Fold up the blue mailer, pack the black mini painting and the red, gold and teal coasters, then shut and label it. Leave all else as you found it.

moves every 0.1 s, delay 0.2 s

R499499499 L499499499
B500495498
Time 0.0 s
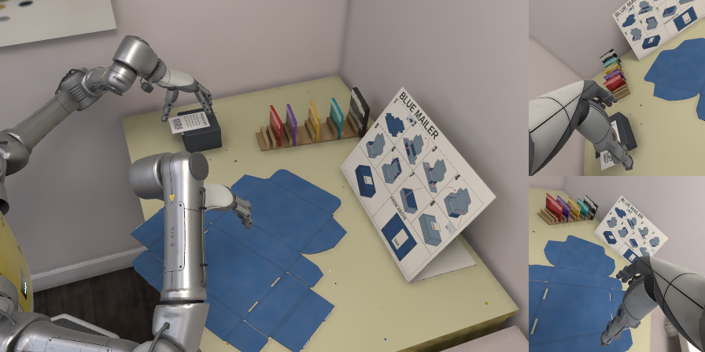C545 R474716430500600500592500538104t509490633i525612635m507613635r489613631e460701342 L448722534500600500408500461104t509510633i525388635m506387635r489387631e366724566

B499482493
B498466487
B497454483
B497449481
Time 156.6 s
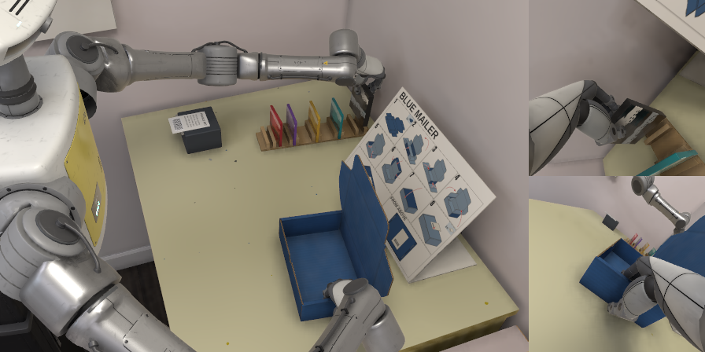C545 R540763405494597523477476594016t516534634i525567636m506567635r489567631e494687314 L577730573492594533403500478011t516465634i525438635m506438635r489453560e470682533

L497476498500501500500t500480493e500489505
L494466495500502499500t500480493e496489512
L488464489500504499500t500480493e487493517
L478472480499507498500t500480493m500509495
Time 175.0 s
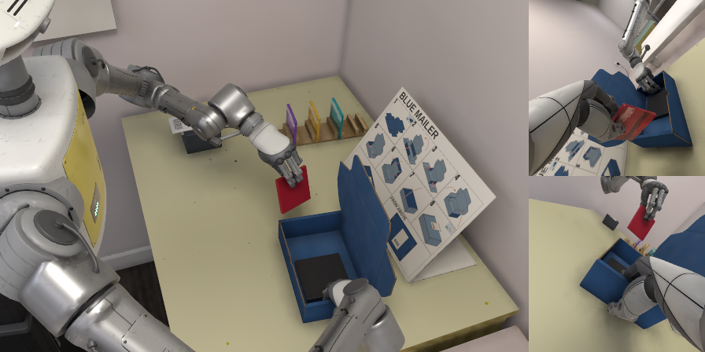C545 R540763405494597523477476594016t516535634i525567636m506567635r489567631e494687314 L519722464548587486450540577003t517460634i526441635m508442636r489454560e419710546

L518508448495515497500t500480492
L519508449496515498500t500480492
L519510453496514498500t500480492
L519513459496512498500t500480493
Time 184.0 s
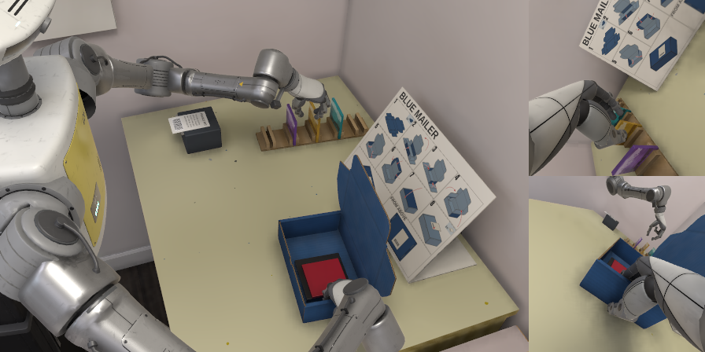C545 R540763405494597523477476594017t516534634i525567636m506567635r489567631e494687314 L535730549499594534400502492028t515471634i525427635m507427635r489456571e427702549

L512503534501492501500
L508502523501495501500
L504500510
hold
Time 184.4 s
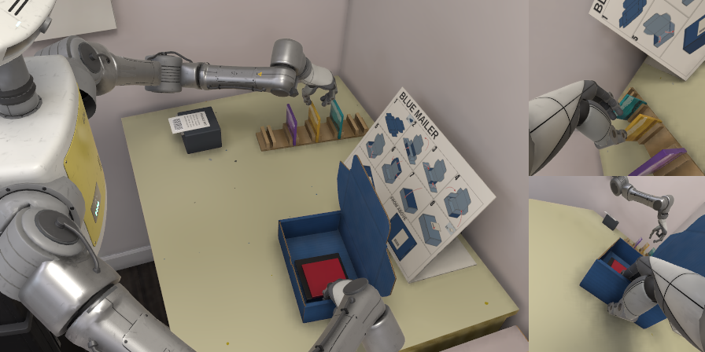C545 R540763405494597523477476594016t516534634i525567636m506567635r489567631e494687314 L541732564493594533402500480028t515471634i525427635m507427635r489456571e433699549

L499499499
hold
hold
L499505500500499500500
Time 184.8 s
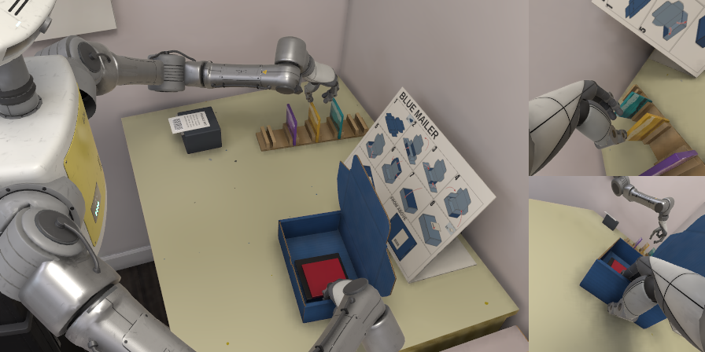C545 R540763405494597523477476594016t516534634i525567636m506567635r489567631e494687314 L542732565493594534402500480028t515471634i525427635m507427635r489456571e434699549

L499511500
L499518500
L499523499t500498500i500501500m500501500
L499525499t501495500i500504500m500504500
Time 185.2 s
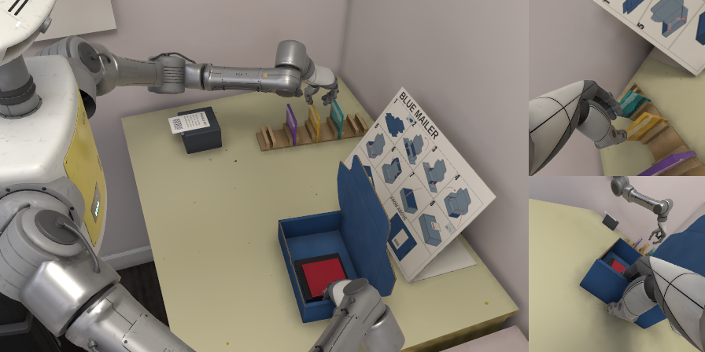C545 R540763405494597523477476594016t516534634i525567636m506567635r489567631e494687314 L542735566493594533402500479028t515471634i525427635m507427635r489456571e434700548

L499522500
L499514499t501496500i500504500m500504500
L499508499t501496500i500504500m500505500
L498502499i500504500
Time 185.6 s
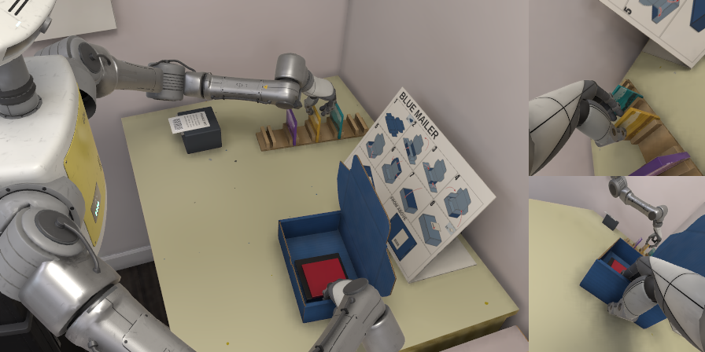C545 R540763405494597523477476594016t516534634i525567636m506567635r489567631e494687314 L542746566492594533402500479019t516467634i526431635m507431635r489456571e433704545

Lt501497500i500504500m500505500
Lt501497500i500505500m500505500
Lt501496500i500505500m500505500
L498499499i500505500m500505500
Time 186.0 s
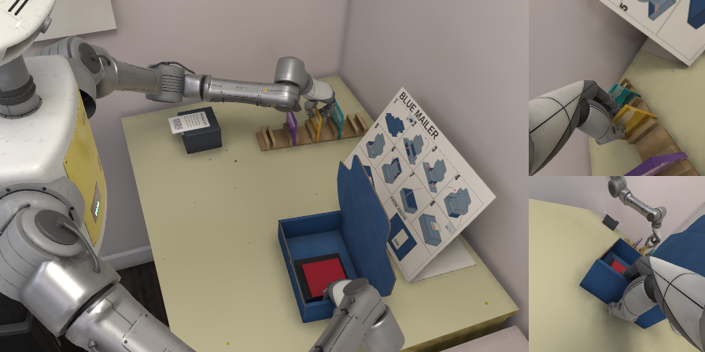C545 R540763405494597523477476594016t516534634i525567636m506567635r489567631e494687314 L542746566493594533402500479010t516463634i526436635m507437635r489456571e432705545

Lt500501500i500505500m500505500
L498496500i500505500m500500499
L499493500t501495499i500501499m500501499
L499486499t502485496i499503498m500503498r500500498e503492505
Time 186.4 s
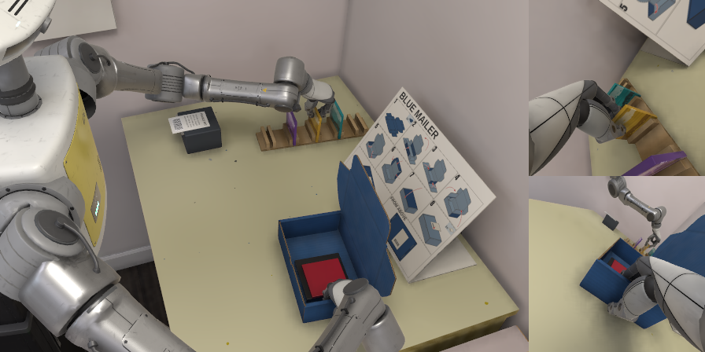C545 R540763405494597523477476594016t516534634i525567636m506567635r489567631e494687314 L541746565493594533402500479006t516464635i526441636m507441636r489456571e432705545

L499479499t503478493i498506497m499508497r500500497
L499476499t502480492i498509496m499510495r500500497
L499478499t502481493i498510496m499511495r500500497
L499484499t502482493i498511496r500500497
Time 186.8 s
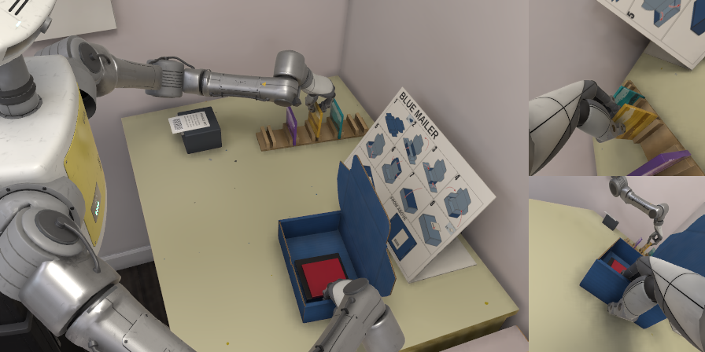C545 R540763405494597523477476594016t516534634i525567636m506567635r489567631e494687314 L541739565493594533402500479003t517459634i526440635m507440635r489456569e432701548

L499491499t502482493r500500497
Lt502481493r500500497
L499498500t502481493i497509496r500499497
Lt502481493r500499497
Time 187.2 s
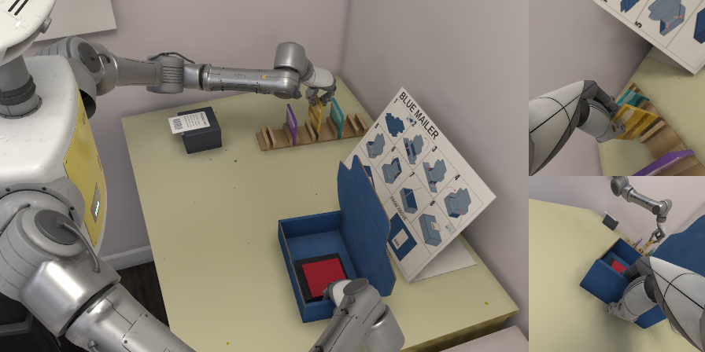C545 R540763405494597523477476594016t516534634i525567636m506567635r489567631e494687314 L541735565493594533402500479003t517460634i526441635m507441635r489456565e433700549

Lt502481493r500499497
L499497499t502481493
L499491499t502481493r500499498
L499482499t502481493
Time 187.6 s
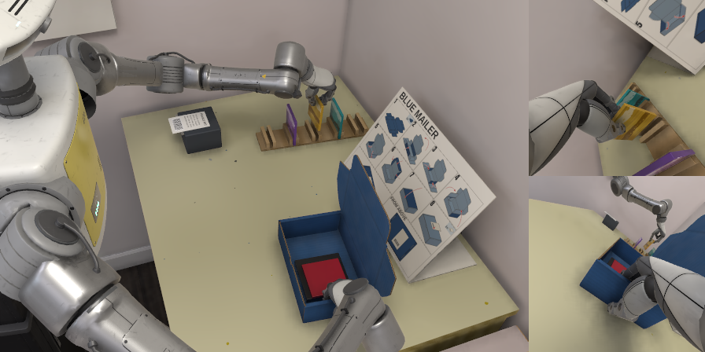C545 R540763405494597523477476594016t516534634i525567636m506567635r489567631e494687314 L541735565493594533402500479003t517460634i525440635m507441635r489455562e433700549

L498470496500502499500t501481493r500498499
L495464492500504499500t501481493
L490468482500508498500t501481493
L486477473500511496500t501481493
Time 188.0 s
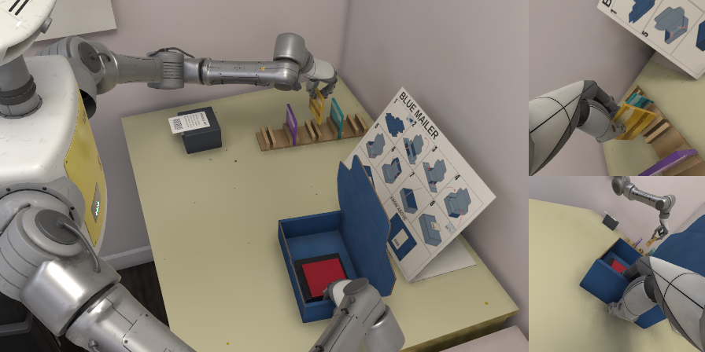C545 R540763405494597523477476594016t516534634i525567636m506567635r489567631e494687314 L541727565494594534402501481003t517460634i525440635m507441635r489454560e433697550

L481488464499515495500t501481493
L479494459499518494500t501481493
L478498456498519494500t501481493
L478498456498519494500t501481493i499509497
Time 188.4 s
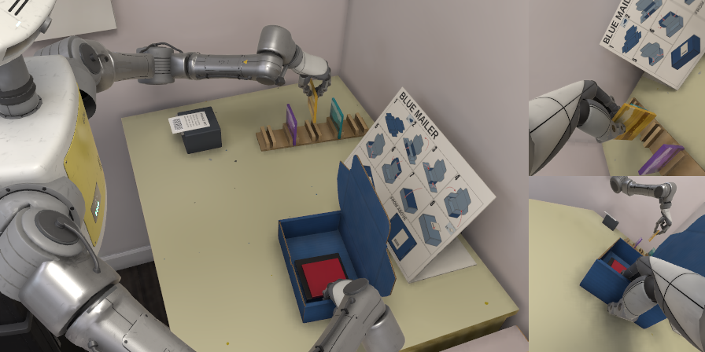C545 R540763405494597523477476594016t516534634i525567636m506567635r489567631e494687314 L534718551508594533400508502003t517460634i525440635m507441635r489453560e423697554

L479498456498519494500t501481493
L479499454498519494500t501481493
L481500452498519494500t501481493m499510495
L484501449497518494500t501481493
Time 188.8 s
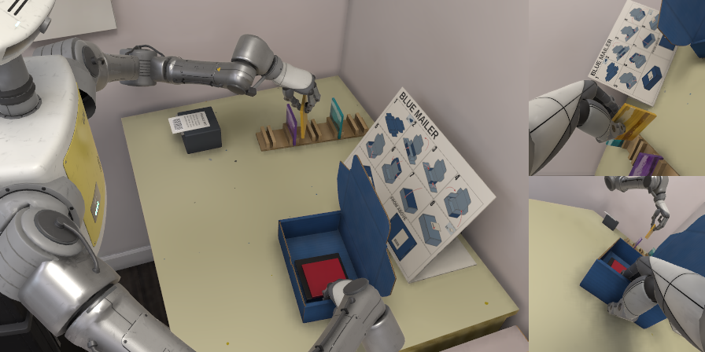C545 R540763405494597523477476594016t516534634i525567636m506567635r489567631e494687314 L526718532525593527405517528003t517460634i526440635m507441635r489453560e411699555

L486502447496518495500t501481493
L487502445496517496500t501481493
L488501445496517496500t501481493
L488502445496517495500t501481493
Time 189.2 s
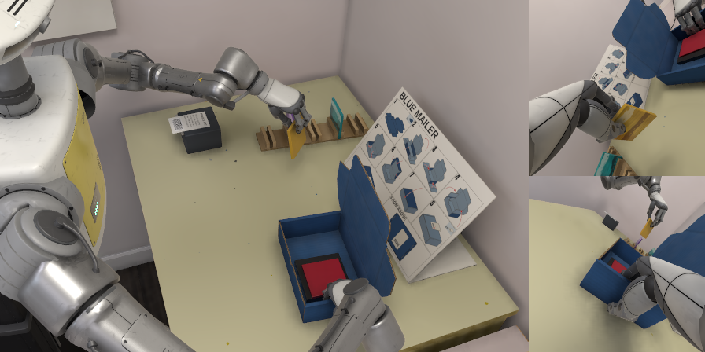C545 R540763405494597523477476594016t516534634i525567636m506567635r489567631e494687314 L521718511537592516417525550003t517460634i526440635m507441635r489453560e407702554

L488502445496518495500t501481493
L489502445496518495500t501481493
L493503446495517496500t501481493
L499504446495516496500t501481493
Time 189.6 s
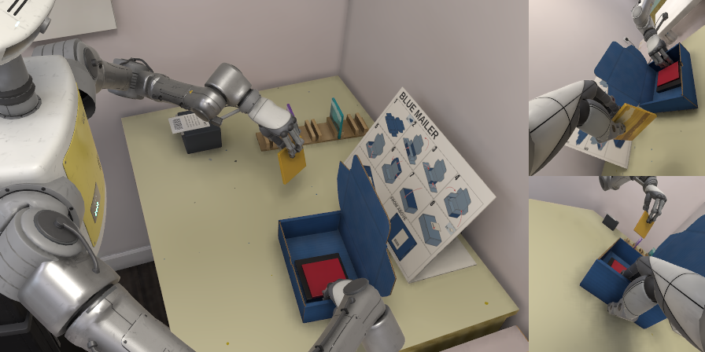C545 R540763405494597523477476594016t516534634i525567636m506567635r489567631e494687314 L516719488545589502433533567003t517460634i526440635m507441635r489453560e408706551

L507505447495515497500t501482493
L513507447495515497500t500482493
L517507448496515497500t500482493
L518507448496514498500t500482493
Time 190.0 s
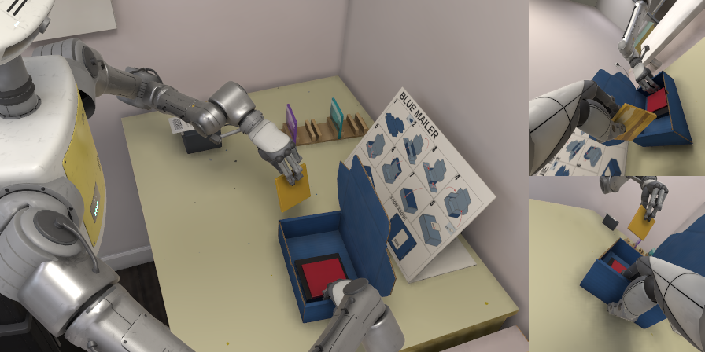C545 R540763405494597523477476594016t516534634i525567636m506567635r489567631e494687314 L518721468548587488448539576003t517460634i526440635m507441635r489453560e414710547

L518507448495514498500t500481493
L519508449495514497500t500481493e540502479
L519510452495513497500t500482493e539500478
L519512457496511498500t500482493e537497480
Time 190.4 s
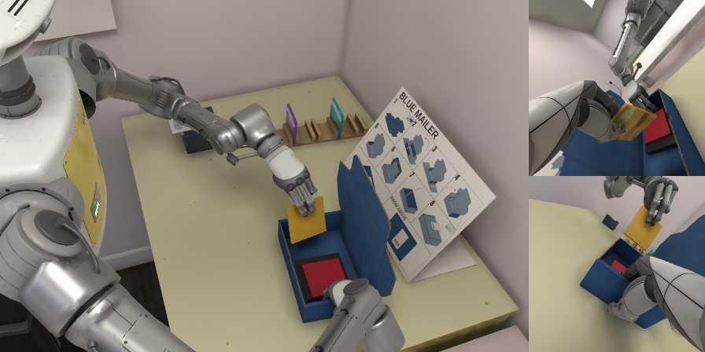C545 R540763405494597523477476594016t516534634i525567636m506567635r489567631e494687314 L526725443547584472468546583003t517460634i526441635m507441635r489453560e434712537

L519517468497508499500t500482493m499511494e531496482
L518522479498505499500t500482493
L513526488t500482493
L508527492t500481494m499510495
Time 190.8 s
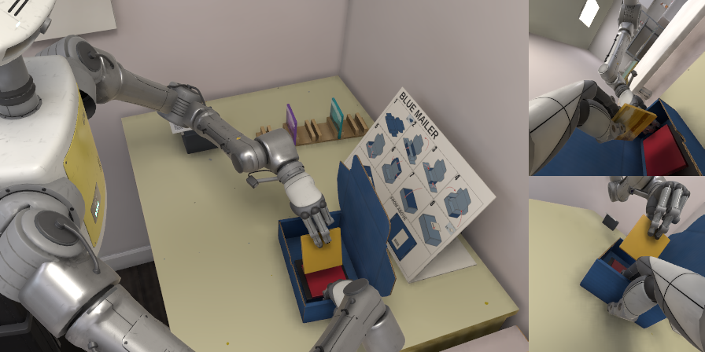C545 R540763405494597523477476594016t516535634i525567636m506567635r489567631e494687314 L534732429544582463479550584003t517460634i526441635m507441635r489453560e445712530

L504523496t500481494
L501518498t500481494
L500511500t500481493
L499505500t500481493
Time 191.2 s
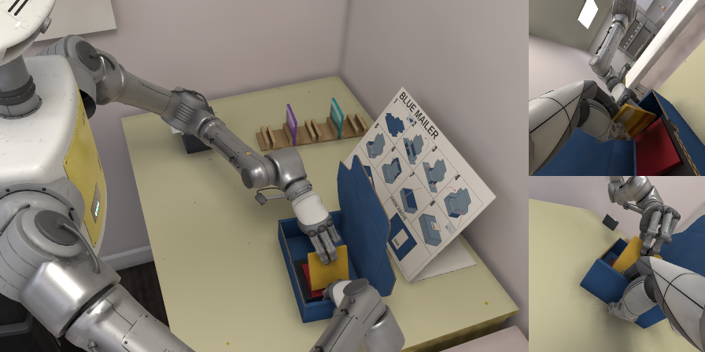C545 R540763405494597523477476594016t516535634i525567636m506567635r489567631e494687314 L537742427544581462480550584003t517460634i526441635m507441635r489453560e446714527

Lt500481493
Lt500481493
Lt500481493
Lt500481493
Lt500486495i498507498m500508496
L499500500t500495499i499502500m500503499
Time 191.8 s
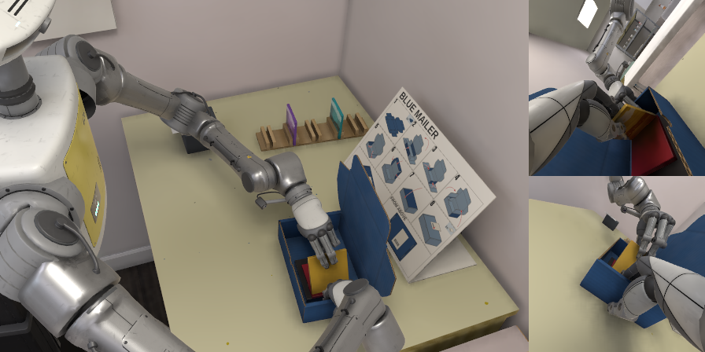C545 R540763405494597523477476594016t516535634i525567636m506567635r489567631e494687314 L537743427544581462480550584003t517460634i526441635m507441635r489453560e446714526

Lt500501500i500499500m500499500
hold
Lm500499500
Lt500500499i500499500m500499500
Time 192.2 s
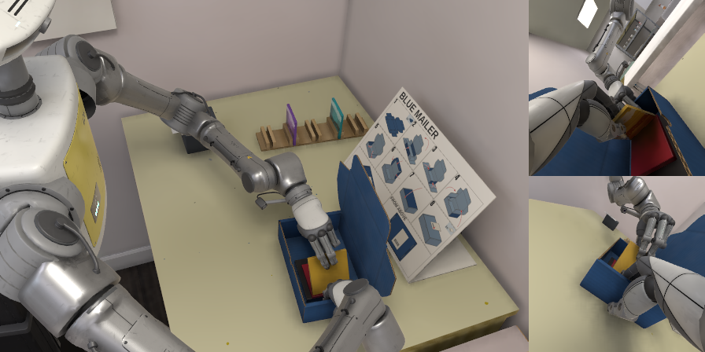C545 R540763405494597523477476594016t516535634i525567636m506567635r489567631e494687314 L537743427544581462480550584006t516462635i526439636m507440635r489453560e446714526

Lt500502500i500497500m500497500
Lt499506500i500493500m500492500r500501503
Lt499507500i500493500r500503506
Lt499504500r500503507
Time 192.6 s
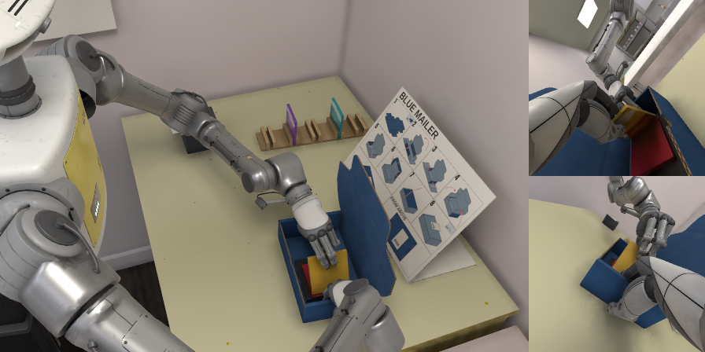C545 R540763405494597523477476594016t516535634i525567636m506567635r489567631e494687314 L537743427544581462480550584009t516463634i526438636m507438635r489453560e446714526

Lr500502507
Lr500501505
Li500499500m500499500
L499499501t499504500i500496500m500495500r500500502
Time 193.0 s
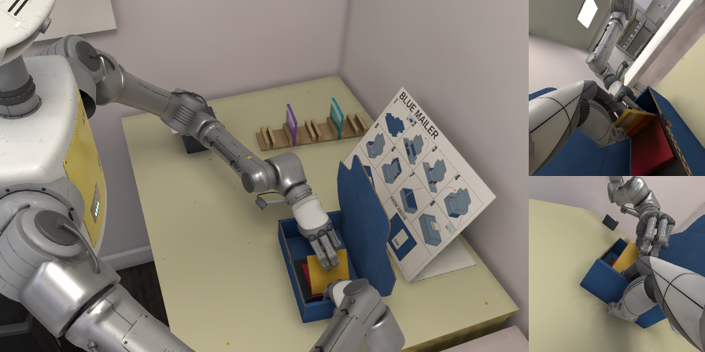C545 R540763405494597523477476594016t516535634i525567636m506567635r489567631e494687314 L537743427544581462480550584021t515469635i526431636m507431635r489457569e446714526

L498500502t499507500i500492500m500492500
L498502502
L498504502t500499500i500500499m500501500
L499505503501500500500t500500499i500499500m499500500
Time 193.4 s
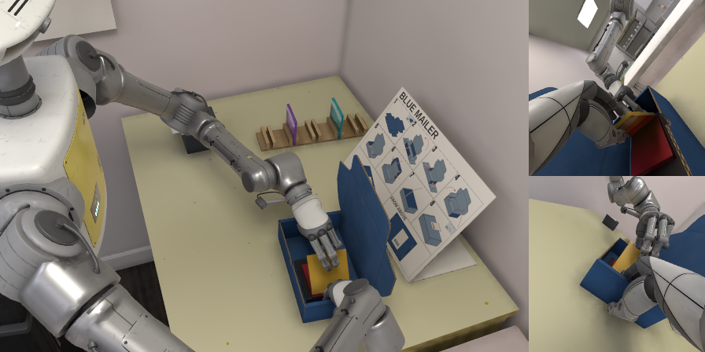C545 R540763405494597523477476594016t516535634i525567636m506567635r489567631e494687314 L537744427544581462480550584034t514474635i526425636m507424635r489457571e446714527

L499506503502500500500t500503500i500497500m500497500
L498506502503500500500t499508499i500492500m500491500
L498508502503500501500t499508500i500492500m500491500
L497510505504500501500t499506500
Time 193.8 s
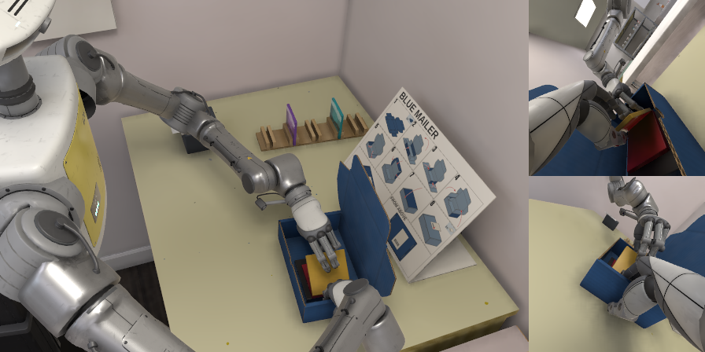C545 R540763405494597523477476594016t516535634i525567636m506567635r489567631e494687314 L537746428544582464480549585036t514476634i526423635m507423635r489457571e446714527

L497511508505500501500m500498500
L496512510505500501500
L496511510505500501500
L497510508504500501500
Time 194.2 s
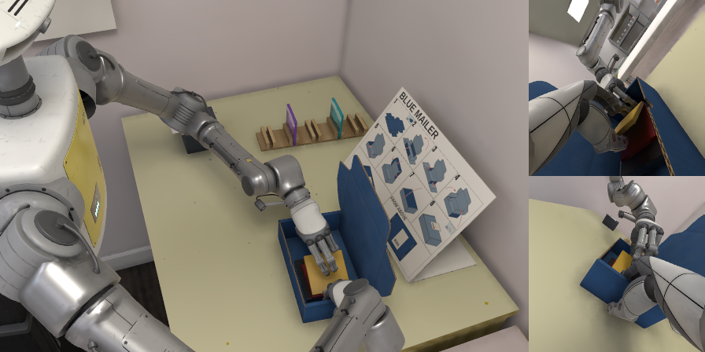C545 R540763405494597523477476594016t516535634i525567636m506567635r489567631e494687314 L536752431543585469479542588050t513483634i526416635m507416635r489457571e445714528

L498508506503500501500
L498505506503500501500
L498503505503500501500t500499500
L498501503
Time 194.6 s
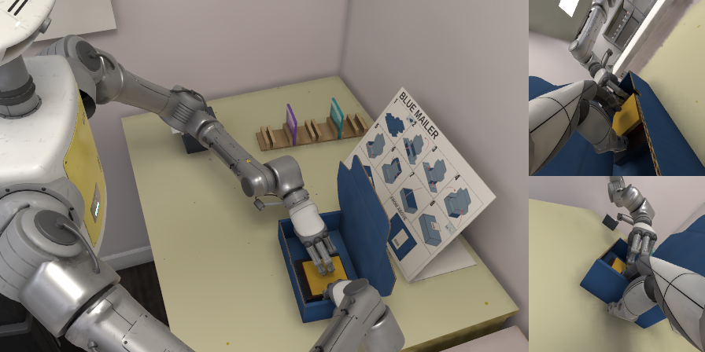C545 R540763405494597523477476594016t516535634i525567636m506567635r489567631e494687314 L535756435541587474478537590050t513483634i526416635m507416635r489457571e445713528

L498500501501500500500
hold
L499499500
L499499501
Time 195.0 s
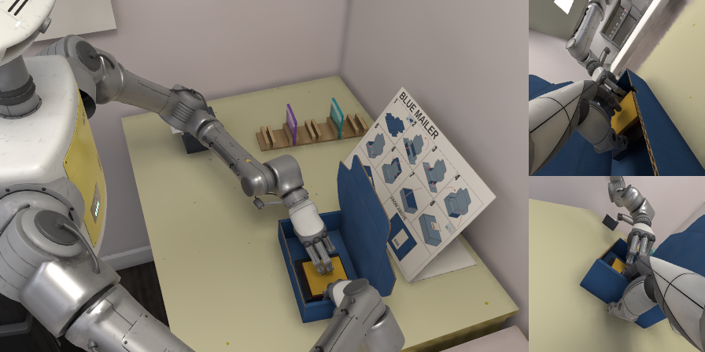C545 R540763405494597523477476594016t516535634i525567636m506567635r489567631e494687314 L535756435541588475478536591050t513482634i526416635m507416635r489457571e445713529

L498498503501500500500
L497496505
L495487506
L493476507
L487466509500499500500
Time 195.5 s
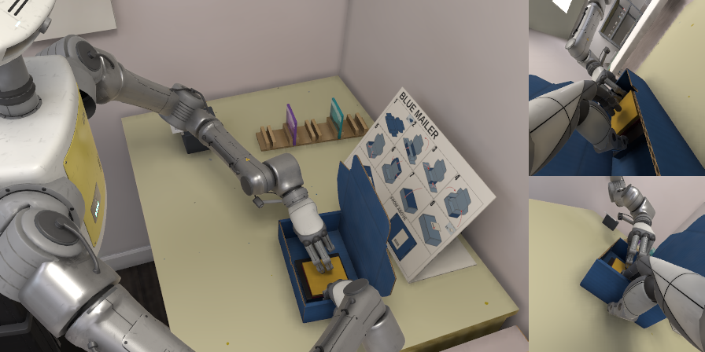C545 R540763405494597523477476594016t516535634i525567636m506567635r489567631e494687314 L534756437541588476478535591050t513482634i526416635m507416635r489457571e445712530

L481461512501498501500t500498500i500502500m500502500
L478466518501495501500t501494500i500505500m500505500
L478474524502491501500t501491500i500509500m500509500
L482482531503486502500t501495500i500505500m500505500
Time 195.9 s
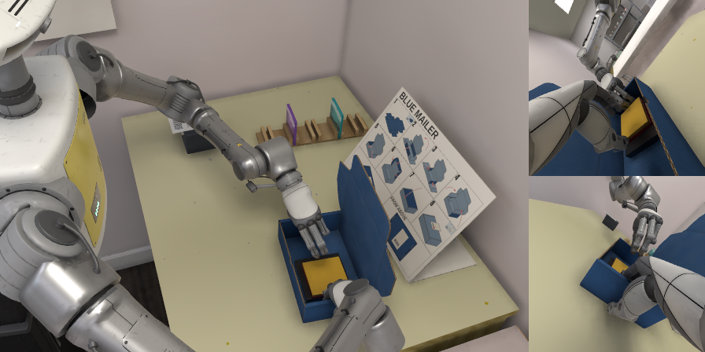C545 R540763405494597524477476594016t516535634i525567636m506567635r489567631e494687314 L528741441541588478476534591048t513481634i526417635m507417635r489457571e439709537

L486487534503482503500t501496500i500505500m500505500
L488490536504480503500t500499500i500501500m500501500e471515498
L489491536504480502500t500492498i500504499m500504499r500500499
L489490536504480502500t500498500i500502500m500502500r500500501
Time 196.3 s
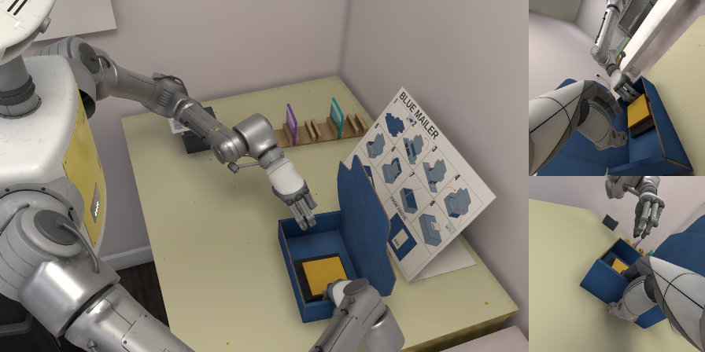C545 R540763405494597523477476594016t516535634i525567636m506567635r489567631e494687314 L522734455542590490456529585034t514474634i526425635m507424635r489457571e427713540

L490491537504480503500t500496499i500502499m500502499r500500499
L494492539504480503500t500491498i499505499m500505499r500500498
L498494542504480503500t500499500i499500500m500501500r500499500
L505495547504480504500t500495499i500502500m500503499r500500499
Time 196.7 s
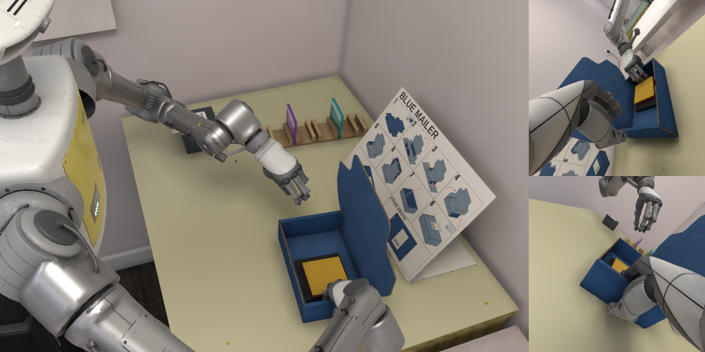C545 R540763405494597523477476594016t516535634i525567636m506567635r489567631e494687314 L518731471539592506433524571027t515470634i526428635m507427635r489457571e418716540

L510496551503480504500t499506502i501497501m500497501r500500502
L514497552503480504500
L514499553503480504500t499505501
L515498554503481504500
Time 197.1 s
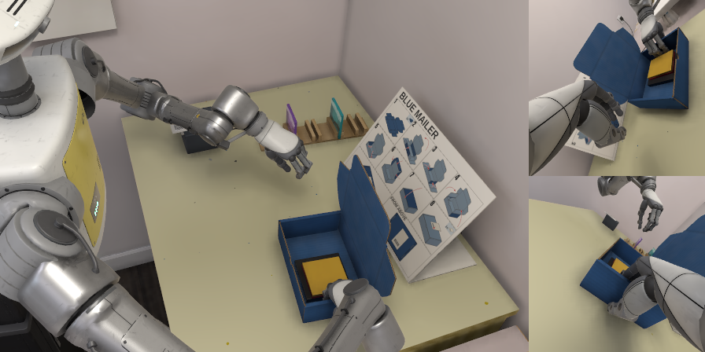C545 R540763405494597523477476594016t516535634i525567636m506567635r489567631e494687314 L520729491530593520415517550023t516468634i526428635m507429635r489456571e417714542

L515498554502481504500
L516498553502481504500
L517499551502482504500
L519500548502485503500
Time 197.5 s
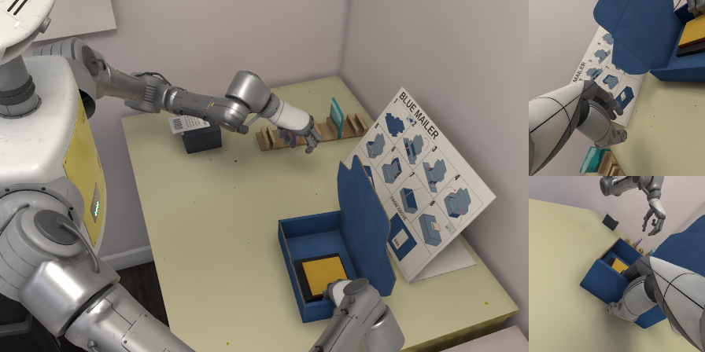C545 R540763405494597523477476594016t516535634i525567636m506567635r489567631e494687314 L527728514518594529404511525028t515471634i526427635m507427635r489456572e420711544

L522501545502487502500
L524502541501489502500
L525502539501491502500
L526502537501492501500
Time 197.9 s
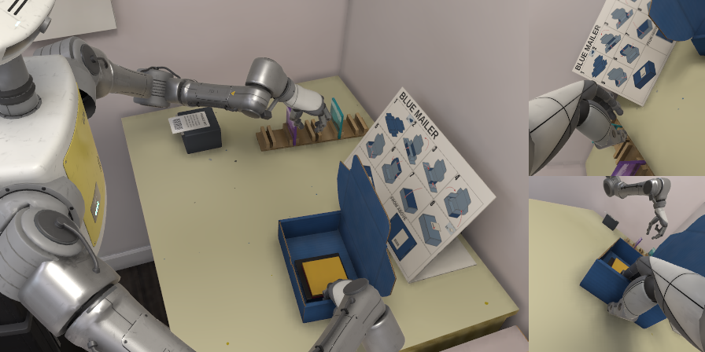C545 R540763405494597523477476594016t516535634i525567636m506567635r489567631e494687314 L535729533507594533400506505028t515472634i526427635m507427635r489456572e427707545

L526503537501492501500
L526503537501493501500
L525503537501493501500
L525503537500492501500
